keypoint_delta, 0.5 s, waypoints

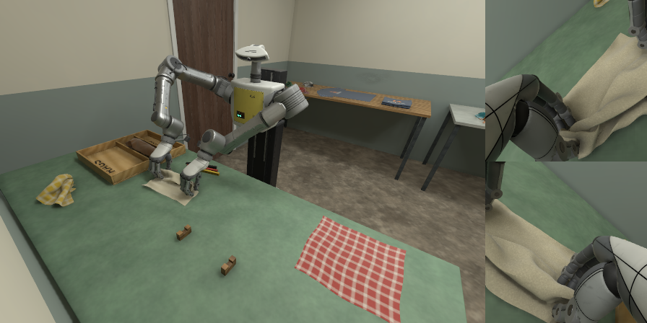R -355 572 863, -2 100 -3, -49 -3 -87, 26, tips 15 28 134, 25 70 135, 6 70 135, -12 70 131. L -202 573 749, -2 100 -2, 69 3 72, 19, tips 15 -30 134, 25 -66 135, 6 -66 135, -11 -66 131. Base. Camera 1410, 1 50 87, 100 -3 0

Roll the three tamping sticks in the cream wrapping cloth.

R504503507510501517491500483t497487500i500508500m500508500r500509500 L505501505515501515485500484t498513500i500489500m500489500r500489500 B500500500
